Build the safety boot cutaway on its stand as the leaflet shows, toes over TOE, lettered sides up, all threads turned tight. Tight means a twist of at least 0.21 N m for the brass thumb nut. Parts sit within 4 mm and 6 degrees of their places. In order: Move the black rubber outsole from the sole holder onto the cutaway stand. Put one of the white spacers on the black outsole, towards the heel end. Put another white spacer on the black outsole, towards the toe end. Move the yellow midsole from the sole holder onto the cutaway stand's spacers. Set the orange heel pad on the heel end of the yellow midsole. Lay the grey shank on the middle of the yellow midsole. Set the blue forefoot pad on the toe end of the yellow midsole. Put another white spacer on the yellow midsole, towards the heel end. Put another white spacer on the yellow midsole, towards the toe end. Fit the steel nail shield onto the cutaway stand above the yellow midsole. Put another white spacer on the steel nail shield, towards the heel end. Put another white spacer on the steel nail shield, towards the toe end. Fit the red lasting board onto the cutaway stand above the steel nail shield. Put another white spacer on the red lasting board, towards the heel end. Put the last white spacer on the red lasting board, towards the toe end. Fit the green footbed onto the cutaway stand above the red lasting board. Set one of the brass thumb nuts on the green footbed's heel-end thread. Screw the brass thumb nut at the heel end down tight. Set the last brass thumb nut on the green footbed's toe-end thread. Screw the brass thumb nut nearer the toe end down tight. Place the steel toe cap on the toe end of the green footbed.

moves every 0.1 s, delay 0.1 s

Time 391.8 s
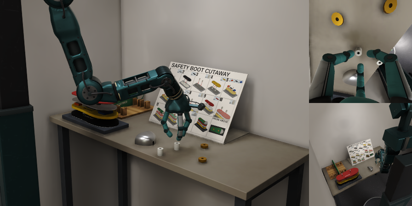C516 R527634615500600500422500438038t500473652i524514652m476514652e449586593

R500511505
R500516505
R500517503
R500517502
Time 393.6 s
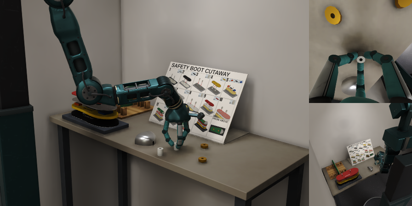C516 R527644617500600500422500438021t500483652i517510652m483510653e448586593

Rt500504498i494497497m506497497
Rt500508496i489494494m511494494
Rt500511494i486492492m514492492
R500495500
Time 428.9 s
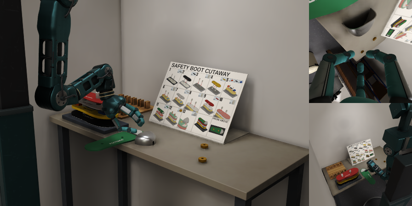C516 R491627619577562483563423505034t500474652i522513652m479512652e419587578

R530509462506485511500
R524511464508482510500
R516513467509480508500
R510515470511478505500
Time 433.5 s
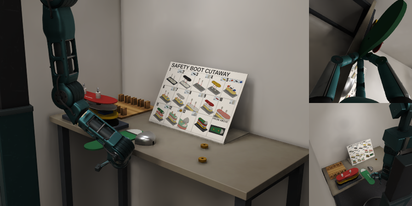C516 R467648627480500598500400500005t500487653i508505652m492505652e431588588

R500498500t500532477i468481469m531482471
R500490500t500533477i472483474m527484475
R500481500t500532478i473483475m526484476
R500471500i473483475m526484476
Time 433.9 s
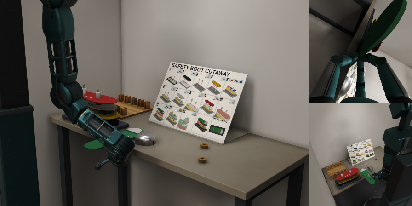C516 R467647627480501598500400501000t500486653i504502650m495503649e429588589

R500466500501500499500i473483475m526483476
R503466499500499496500i470483471m529483472
R507468497499498492500m528484473
R513468497497495486500
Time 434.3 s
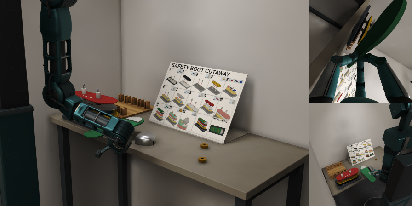C516 R467633627480502598496400502000t500486653i504503650m495503649e422588592

R517468497495494481500m529483472
R518469501492494480500
R516470506489494481500m528484473
R513472513488496484500
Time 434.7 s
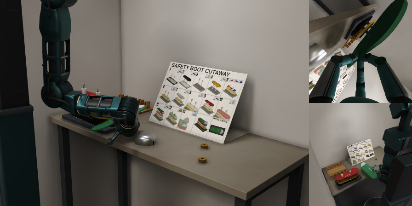C516 R474620626474518595471405510000t500486653i504502650m495503649e421588592

R512474519488500487500
R510474528488505491500
R508474536488509493500
R505477540490514495500
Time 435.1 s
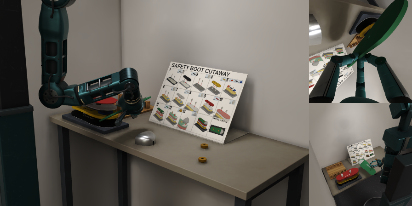C516 R479610635480539590456415528000t500486653i504502650m495503649e419588590

R503480540494517497500
R501483537497520500500
R500485534500521501500
R499488531502521501500
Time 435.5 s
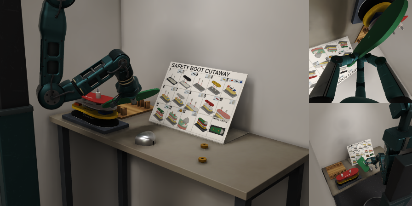C516 R480603651504548588462419546000t500486653i504502650m496503649e416588586

R498490528504521500500
R497491525506522500500
R496492522507522501500
R495492520508521501500
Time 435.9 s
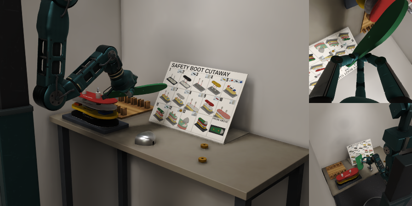C516 R480598662530543585477417550000t500487653i505503650m495503649e417587580

R494493519509521501500
R492494517510520500500i471483471
R490494515511519500500
R487495513513519500500
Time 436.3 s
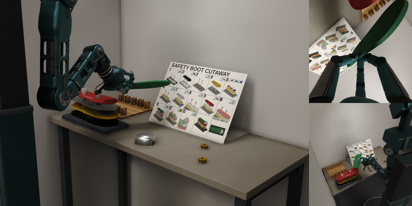C516 R479596668551535579490412546000t500486653i504502650m495503649e421587577

R485496513514518500500
R481497512515517500500
R478497511516517500500
R474499509517516500500
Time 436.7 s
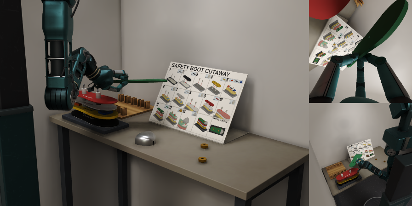C516 R472593674572519567500404527000t500487653i505503650m495503649e426588578

R470500509517515500500
R465502508518514500500
R460504509519513500500
R454507509519513501500
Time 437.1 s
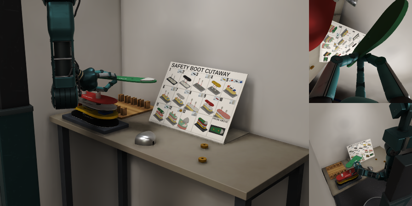C516 R459593677585503553503400502000t500486653i504502650m495503649e429588584

R448508510517512501500
R446509511514512500500
R447509513509512499500
R453507518502511498500
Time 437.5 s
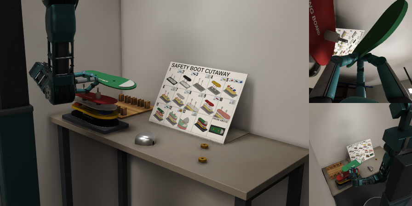C516 R438596681593493537501402479000t500487653i505503650m495503649e422588598

R461505521495510498500
R474503523489509499500
R485503523486508500500
R495506519487505500500
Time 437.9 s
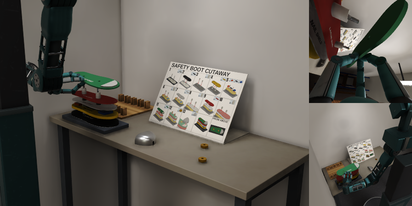C516 R424598688596492525496401485000t500487653i505503650m495503649e407581617

R500508512491503501500
R501507506495501501500
hold
R500501500499500500500
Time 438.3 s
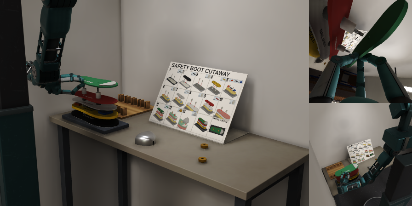C516 R423601694598495521495400499000t500487653i505503650m495503649e402576627

hold
hold
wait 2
R499502500500501501500
R498505499500501502500
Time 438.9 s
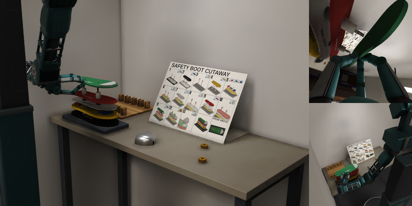C516 R423601694598496521496400500000t500487653i505503650m495503649e402575628

R498508499500500503500
R499511499
R499512499500500501500
R500512499
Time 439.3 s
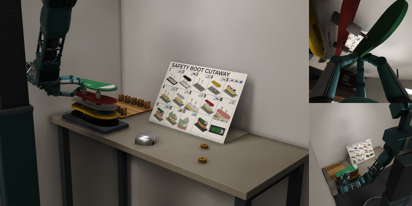C516 R423604694598499520499400500000t500487653i505503650m495503649e402575628

R500512500
R500511500t500532478
hold
R500502500
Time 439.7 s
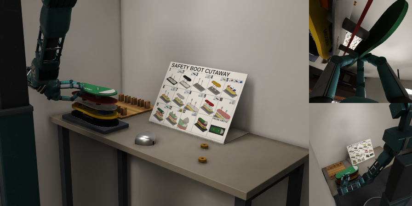C516 R422609693598499520499400500000t500487653i505503650m495503649e401574629

R500500500500500501500
hold
hold
R500498500500501500500t500525484i476486479m523487481
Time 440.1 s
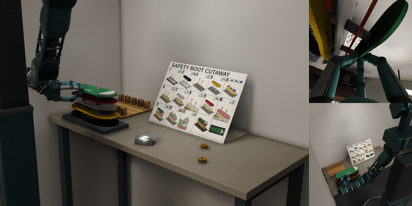C516 R422610693598500520500400500000t500487653i505503650m495503649e401574629

R500497500500501501500t500509496i491495494m509495495
R501496501499501504500t500499500i501500500m499500500
R502496500498500507500t500499500
R502496500498500509500t500499500i502501500m498501500
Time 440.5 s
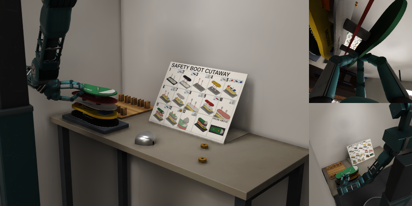C516 R422609694598501519501400500001t500485653i505503650m495503649e401574629

R503499500499500509500t500499499m498501499
R502501501499500506500t500496499i506503500m495503500
R500502500499501502500t500494499i508505501m492504502
R496501497500504500500i508505502m492504503
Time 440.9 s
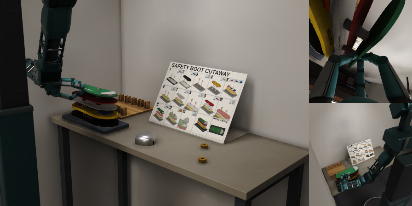C516 R423608694597514519514401502008t500482653i508505651m491505649e404576627

R492501494500508500500t500498500i506503501m494503502
R490500492500510500500t500502500i503502501
R491500492500509500500t500502500m498501501
R495500495500506500500
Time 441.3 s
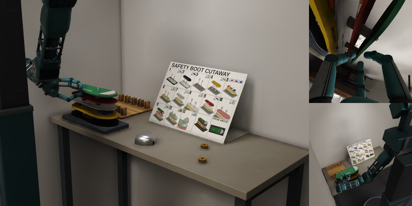C516 R421609692598514512514401502023t500478652i516509652m484509652e401573631

hold
hold
hold
R497494499504500504500t500498500i503502500m497502500
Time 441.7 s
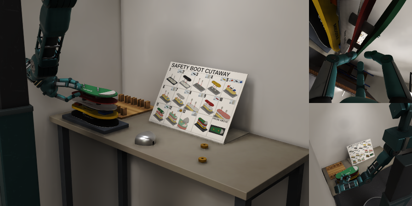C516 R419609690599514505514401501024t500479652i517510652m483510653e400571633

R494489498509500508500t500492500i508504500m493504500
R493487498516501514500t500490500i510506500m491505500
R495488497522502518500t500492500
R500488495524504520500
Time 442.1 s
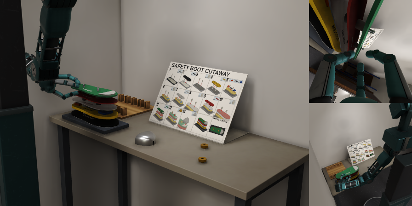C516 R417606690597524506524404489037t500473652i523513652m477513653e402575629

R506487493523506519500m498501500
R513486491521508517500
R520486489519510516500
R530485484518514515500
